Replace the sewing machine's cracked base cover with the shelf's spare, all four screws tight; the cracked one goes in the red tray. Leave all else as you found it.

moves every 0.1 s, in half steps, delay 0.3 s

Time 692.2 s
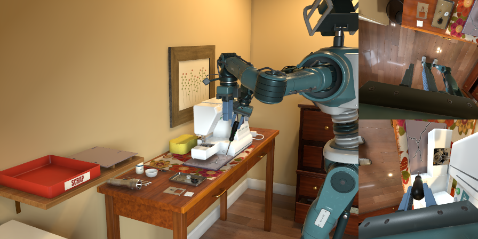C512 R567608712475595517413470538025e645546741 L542572591500600500550500586023e565533521

hold
hold
R500504500511456491500
R500504500523412484500
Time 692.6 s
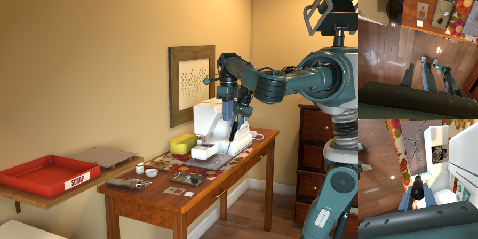C512 R567608712475595518413470540025e644546741 L543572591500600500550500586023e565533521

R500504500526398482500
R500504500526396482500e496476502
R500504500526396480500
R500504500526396480500
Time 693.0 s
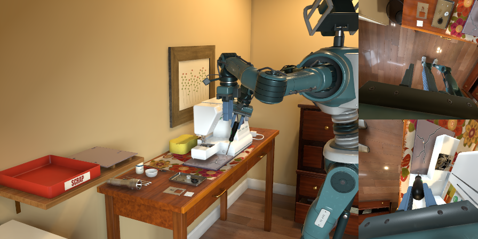C512 R567609712475595518403476489025e644543741 L543572591500600500550500586023e565533521

R500504502526396480500
R500504502526394482500e496476500
R500504502526396482500
R500504502526396480500
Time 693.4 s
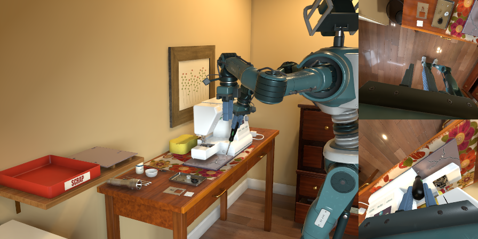C512 R567609712475595518431495428025e643540741 L542572591500600500550500587023e565533521

R498504502526396480500
R498504500526396482500e492474497
R500504500526396482500
R498504500526396482500
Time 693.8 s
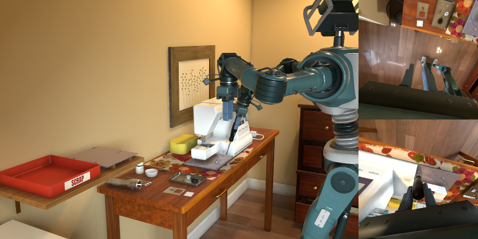C512 R568609712475595517502519402025e642535741 L542572591500600500550500586023e565533521

R498504502526396480500
R498504502526396480500
R500504502526396482500e496480496
R500504500526396482500
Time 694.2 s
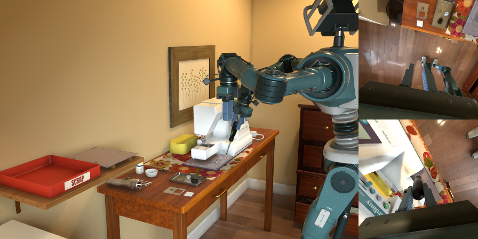C512 R567609712475595518578531445025e640529740 L543572591500600500550500586023e565533521

R498504500528396479500
R498504500528396479500
R498504502526396482500e489480491
R498504502526396482500
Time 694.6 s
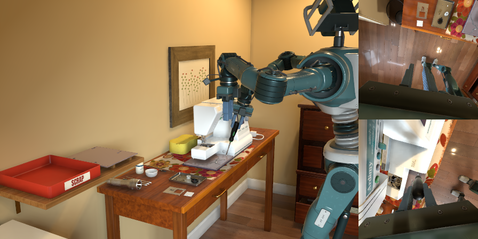C512 R568609712475595518596523512025e639526740 L543572591500600500550500586023e565533521

R498504500526396482500
R498504500526398482500
R498504500526396482500
R498504500526396480500
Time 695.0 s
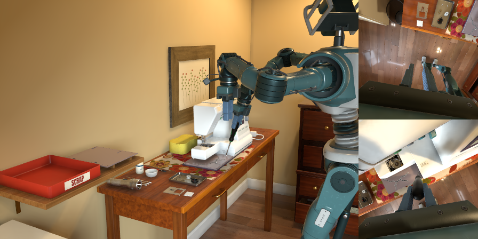C512 R567609712475595517553498585025e637521738 L543572591500600500550500586023e565532521

R498504500526396482500
R498504500524404482500e491486491
R498500500515440489500
R498496502504486498500
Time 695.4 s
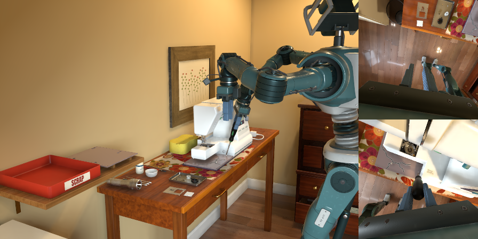C512 R567608712475595517477477595025e636518736 L543572591500600500550500586023e565532521

R500496502491538509500
R500496500479580516500
R500500500474600518500e505512506
R500500500474604520500
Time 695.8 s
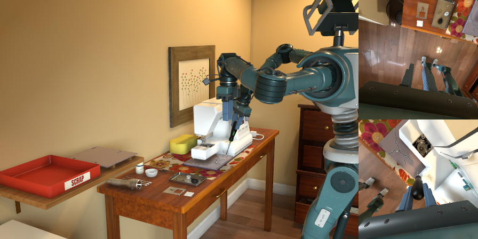C512 R567608712475595517458473587025e635516735 L542572591500600500550500587023e565533521

R500500500474602520500
R500498500474602518500
R500498500474602518500
R502500500474602518500e509512507
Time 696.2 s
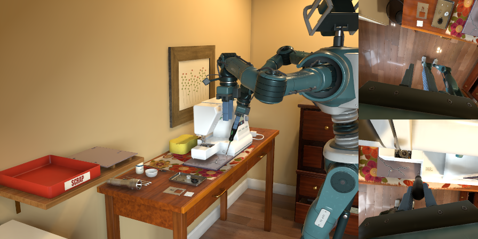C512 R567608712475595518539494592025e637520737 L542572591500600500550500586023e565533521

R500500500474604520500
R500500500474604520500
R500500500474602520500e507512505
R502500500474602518500
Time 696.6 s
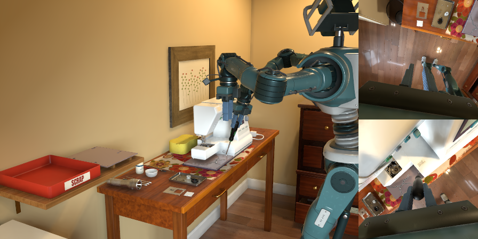C512 R567608712475595518591517537025e638523739 L542572591500600500550500586023e565533521

R502500500472602519500
R500500500474602520500
R500500500474602520500
R500500498474604518500e502516502
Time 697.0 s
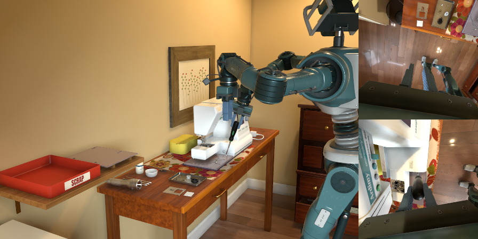C512 R567608712475595517586530459025e640527740 L542572591500600500550500586023e565533521

R502500498474604518500
R500500498474602520500
R502500500474602520500
R500500500474602518500e504518502
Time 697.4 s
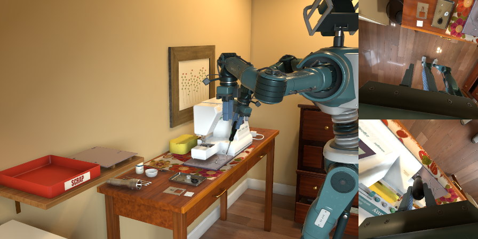C512 R567608712475595517527524407025e641531741 L542572591500600500550500586023e565533521

R500500500474602518500
R500500498474604518500
R500500500474604518500e506520501
R500500500474602520500
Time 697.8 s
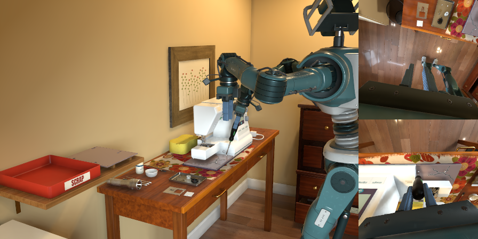C512 R568608712475595517451503413025e642536741 L542572591500600500550500586023e565533521

R500500500474602520500
R500498498474604518500e504518500
R500498500474604518500
R498500498476594518500
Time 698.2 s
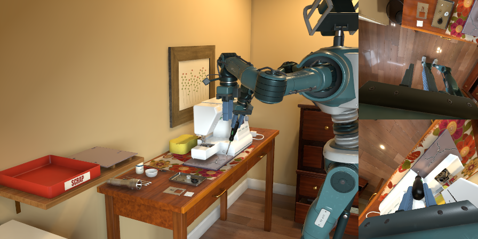C512 R568608712474595517406480473025e644541742 L542572591500600500550500586023e565533521

R498504500485558511500
R498506502494522505500
hold
R500504500
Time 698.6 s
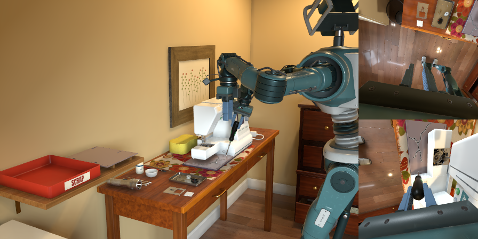C512 R567608712475595518413470538025e644545741 L542572591500600500550500586023e565533521

hold
hold
R500504500511456491500
R500504500523414484500e492476501
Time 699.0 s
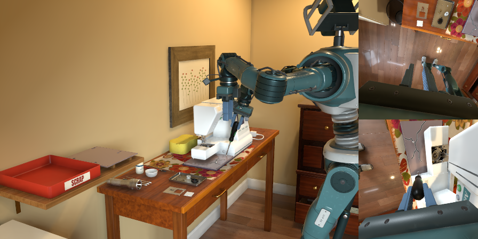C512 R567608712475595518413469540025e644545741 L543572591500600500550500586023e565532521

R500504500526398482500
R500504500526396480500
R500504502526396480500
R500504502526394480500
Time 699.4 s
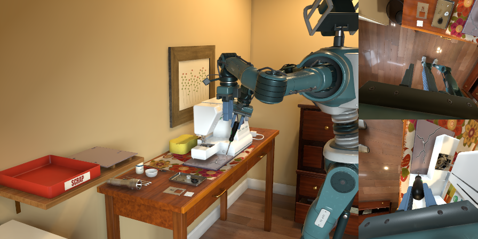C512 R567609712475595518403474499025e644543741 L543572591500600500550500586023e565533521

R500504502526394482500e496474500
R500504500526396482500
R500504500526396482500
R500504500526396480500
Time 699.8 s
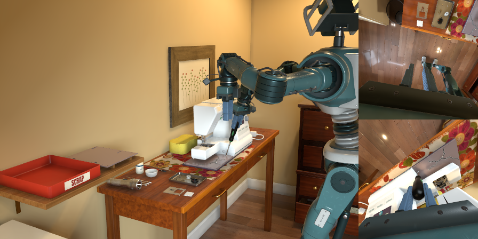C512 R568608712475595518438498421025e642537741 L543572591500600500550500586023e565533521

R498504502526396480500
R498504502526396482500e492478497
R500504502526396482500
R500504500526396482500
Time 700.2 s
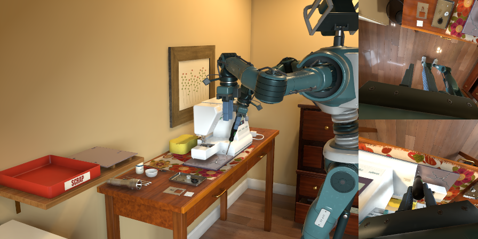C512 R567608712475595518512521403025e641533741 L543572591500600500550500586023e565532521

R498504500526396482500
R498504500526396480500e493478495
R498504502526398480500
R498504500526398482500
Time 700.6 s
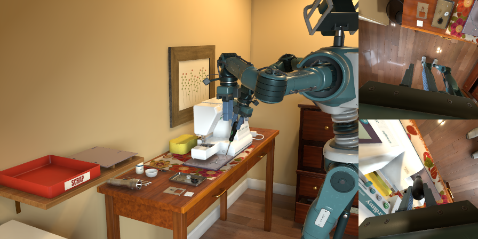C512 R568608712475595518578531446025e640528740 L543572591500600500550500586023e565532521

R498504502526396482500
R498504502526396482500e491480493
R498504502526396482500
R498504500526396482500
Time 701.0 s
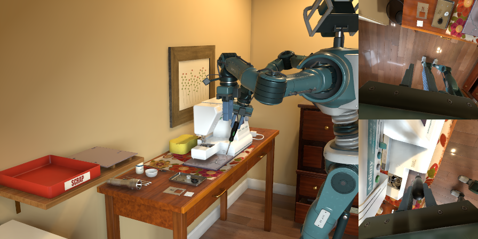C512 R567608712475595518595521522025e638524739 L543572591500600500550500587023e565533521

R498504500526398482500
R498504500526398482500
R498504500526396482500e491482491
R498504500526396482500
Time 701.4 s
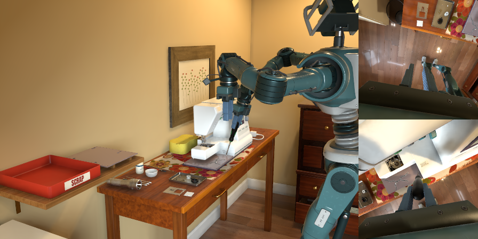C512 R567608712475595517553498585025e637520737 L543572591500600500550500586023e565533521

R498504500526398482500
R498504500524404482500
R498500500515440489500
R500496500504486498500
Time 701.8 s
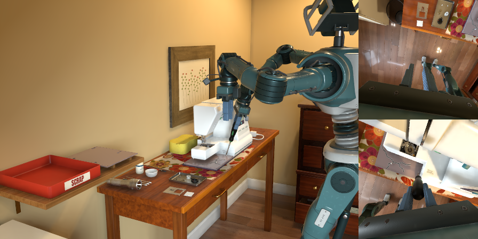C512 R567608712475595517477477595025e635517736 L543572591500600500550500586023e565533521

R500496502491538509500
R500496502479580516500e507504505
R500500500474600518500
R500500500474604518500
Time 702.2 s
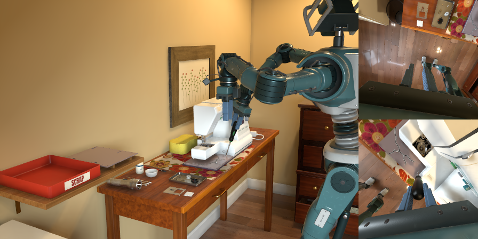C512 R567608712475595517464474590025e635516735 L542572591500600500550500586023e565533521

R500500500474602520500
R500498500474602520500
R502500500474602518500e505512506
R500500500474602518500
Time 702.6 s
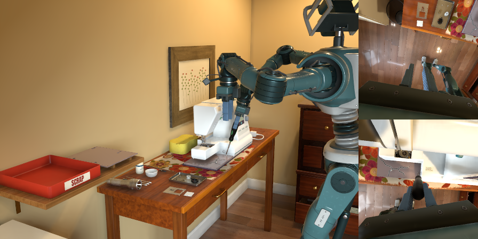C512 R567608712475595517539494592025e636519737 L542572591500600500550500587023e565533521

R500500500474604520500
R502500500474604520500
R502500500474602518500e507514505
R500500500472602521500
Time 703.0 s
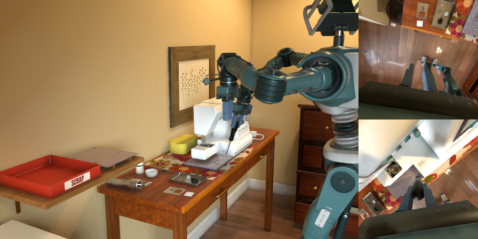C512 R567608712475595518591517537025e638522738 L542572591500600500550500586023e565533521

R500500500474602520500
R502500500474602518500
R500500498474604518500e504514504
R500500500474604518500
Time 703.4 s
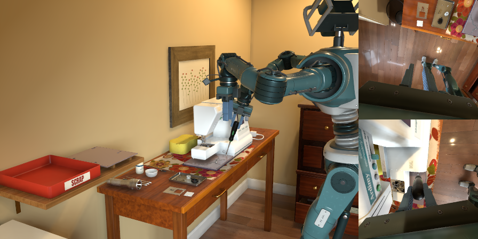C512 R567608712474595517590530468025e639525739 L542572591500600500550500587023e565533521

R500498500474602520500
R500500500474602520500
R500500498474602518500e506516503
R500500498474602518500
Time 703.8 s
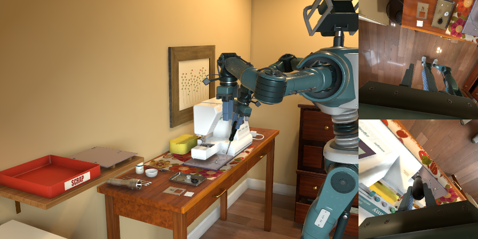C512 R568608712475595517527524407025e641530741 L542572591500600500550500586023e565533521

R500500498474604518500
R500500500474604518500e504518502
R500500500474602520500
R500500500474602520500
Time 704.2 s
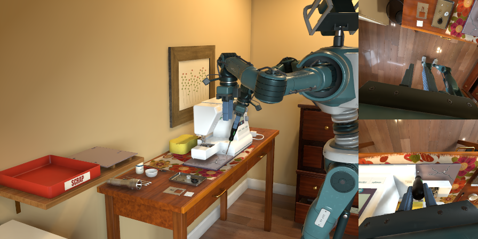C512 R568608712475595517451503413025e642535741 L542572591500600500550500586023e565532521

R500500500474602518500
R500498500474604518500e504518500
R500498498474604518500
R500500500476596518500
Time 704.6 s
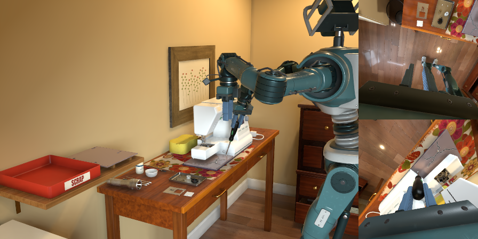C512 R568608712475595517406480473025e643540742 L542572591500600500550500586023e565533521

R500506500485560511500
R498506500
R498504500
hold
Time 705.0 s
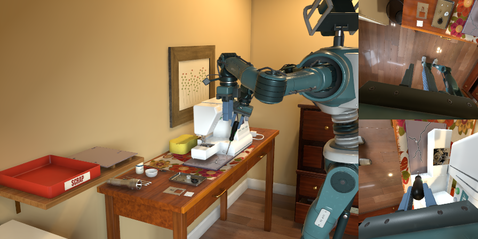C512 R567608712475595518413470539025e644544741 L542572591500600500550500586023e565533521

hold
R500504500509458491500
R500504500521414484500e496476502
R500504500526396482500
R500504500526396482500
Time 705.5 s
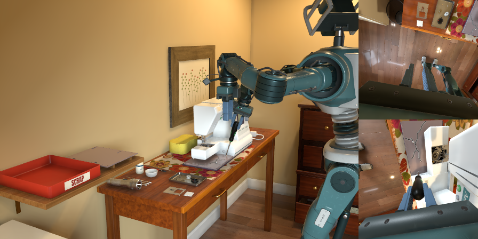C512 R567608712475595518412470536025e644544741 L543572591500600500550500586023e565533521

R500504500526396482500
R500504500526396480500e496476500
R500504500526396480500
R500504500526396480500
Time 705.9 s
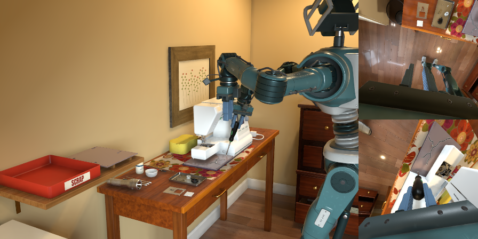C512 R567608712475595518407481470025e643539741 L543572591500600500550500587023e565533521

R500504502526396482500e492478497
R500504502526396482500
R500504502526396480500
R498504500526396480500
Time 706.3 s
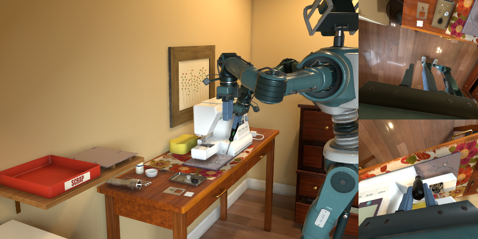C512 R567608712475595518454505411025e641535741 L542572591500600500550500586023e565533521

R498504500526396480500e491480495
R500504502526396482500
R500504502526396482500
R498504500526396482500
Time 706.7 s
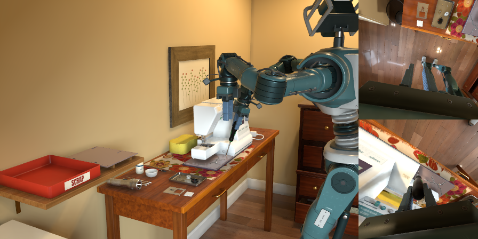C512 R567608712475595518540527412025e640529740 L543572591500600500550500586023e565533521

R498504500526396480500e491478493
R498504502526398480500
R498504502526398482500
R498504500526398482500
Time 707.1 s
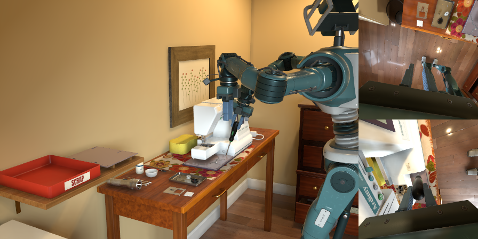C512 R568608712475595518592529473025e638525739 L543572591500600500550500586023e565533521

R498504500526396482500e489484491
R498504500526396480500
R498504500526398480500
R498504500526398482500
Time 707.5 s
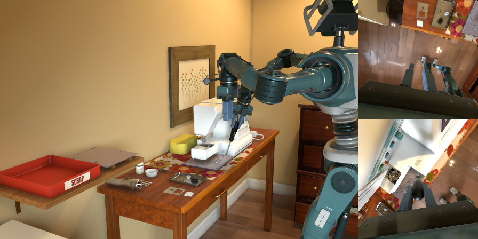C512 R567608712475595518586513550025e637521738 L543572591500600500550500587023e565533521

R500504500526396482500e500500500
R498504500526396482500
R498504502526398482500
R498504500524406482500
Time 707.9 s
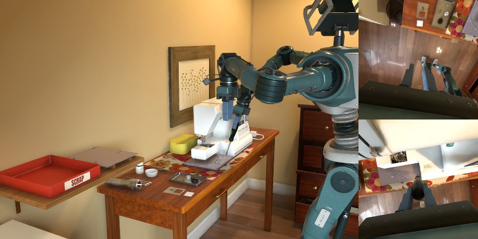C512 R567608712475595518535492593025e636519737 L543572591500600500550500586023e565533521

R498500500515440489500
R498496502504486498500
R500496502491540509500
R500496500479582516500
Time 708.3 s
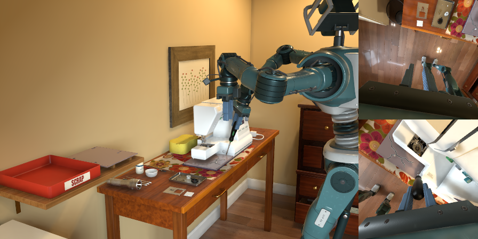C512 R567608712475595518456473585025e635517736 L543572591500600500550500586023e565533521

R500498500474600518500
R500500502474602518500
R500500500474602520500
R500500500474602520500e507510505
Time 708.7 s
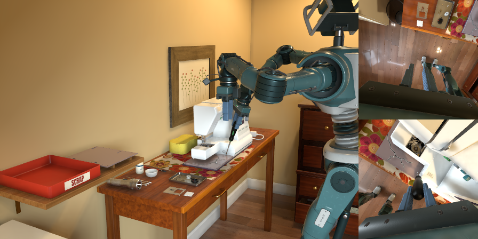C512 R567608712475595518492480598025e636519737 L542572591500600500550500587023e565533521

R500500500474602520500
R500498500474602518500
R502500500472602519500
R502500500472604521500
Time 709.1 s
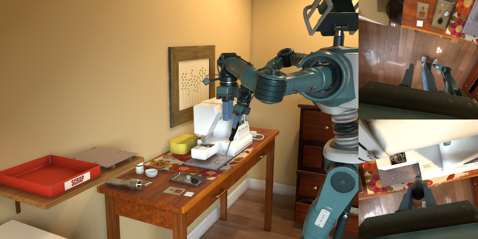C512 R567608712475595518564503577025e638522738 L542572591500600500550500586023e565533521

R502500500474604518500
R500500498474602518500e504514504
R500500500474602518500
R500500500474602520500
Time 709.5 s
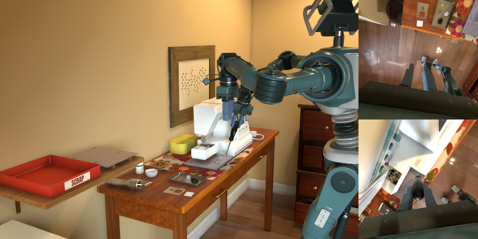C512 R568608712475595517597524507025e640527740 L542572591500600500550500586023e565533521

R502500500474602520500
R500500498474602518500e502514502
R500500498474604518500
R500498498474604518500
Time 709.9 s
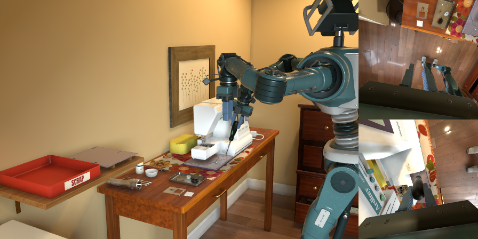C512 R568608712475595517569530434025e641531741 L542572591500600500550500586023e565533521

R502500500474602518500
R500500500474602518500
R500500500474602518500e506520501
R500500500474604520500
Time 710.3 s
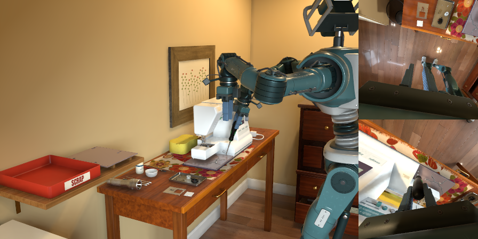C512 R568608712475595517507520402025e642534741 L542572591500600500550500587023e565533521

R500500500474604520500
R500500498474602518500e504520500
R500500498474602518500
R498500498474602518500
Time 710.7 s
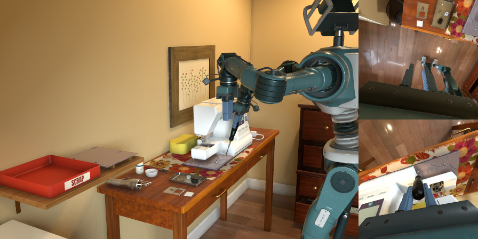C512 R568608712475595517428493431025e644540742 L542572591500600500550500586023e565533521

R500500500474602518500e506520499
R500500500476596518500
R500504500485560511500
R498508500494522503500
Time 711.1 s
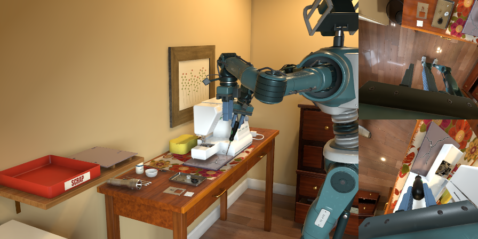C512 R567608712475595517403476493025e644544741 L542572591500600500550500586023e565533521

hold
hold
hold
R500504502509456493500
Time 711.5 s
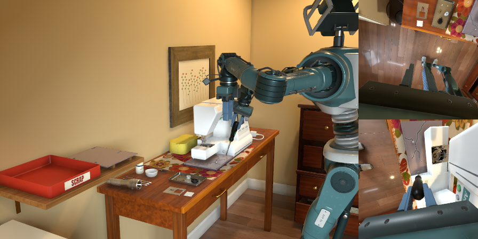C512 R567608712475595518413470540025e644547741 L543572591500600500550500586023e565533521

R502504500521412484500
R500504500526396482500e494474503
R500504500526396482500
R500504500526396480500
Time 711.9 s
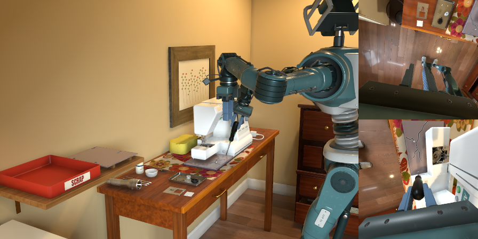C512 R567608712475595518406472519025e644545741 L543572591500600500550500586023e565533521

R500504500526396480500
R500504500526396480500e492474499
R500504502526396482500
R500504502526396482500
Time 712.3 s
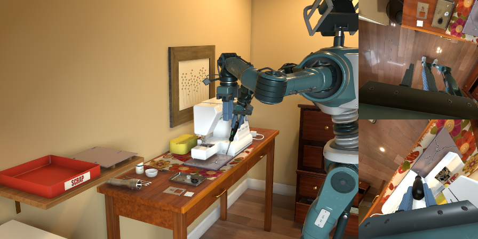C512 R567608712475595518419489443025e643540741 L543572591500600500550500586023e565533521

R500504502526396480500
R498504502526396480500
R500504502526396482500e492474497
R500504502526396482500
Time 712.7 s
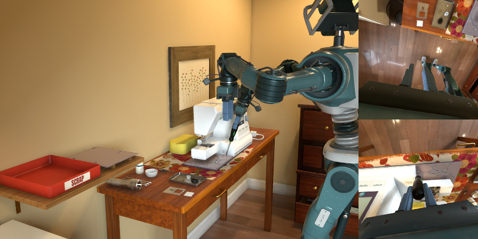C512 R568608712475595518482514403025e642535741 L543572591500600500550500586023e565532521

R498504502526396480500
R498504500526398480500
R498504500526398482500
R500504502526396482500
